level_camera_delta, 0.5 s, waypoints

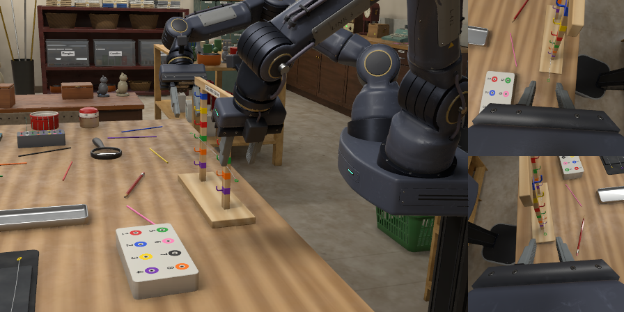R -105 273 1320, 18 77 -61, -96 0 -28, 40. L 14 273 939, -16 87 47, 94 0 34, 40. Base. Camera 434, 1 28 96, 100 -3 0

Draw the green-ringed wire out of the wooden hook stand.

R496502496500496500500 L498502502501503500500
